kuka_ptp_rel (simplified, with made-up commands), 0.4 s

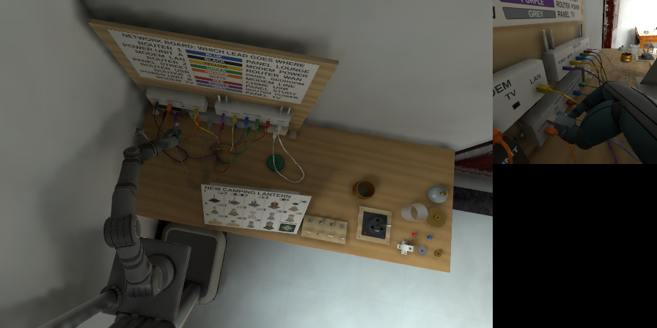R joints -12 35 8 95 96 -51 1, 632 42 204, 76 5 -65, 6 -100 0, 5, tips 14 26 104, 13 49 105, 6 37 53. Torso joints 572. Base. Camera 324 -296 1356, 19 2 -98, 18 -98 1

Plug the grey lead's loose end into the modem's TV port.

PTP_REL {A1 1.14, A2 9.81, A3 0.90, A4 -16.74, A5 3.75, A6 -1.80, A7 -8.68}
GRIP(0.0)
SET_thumb({thumb_x 0.1, thumb_y 8.0, thumb_z -3.0})
SET_index({index_x 2.0, index_y -8.7, index_z -3.8})
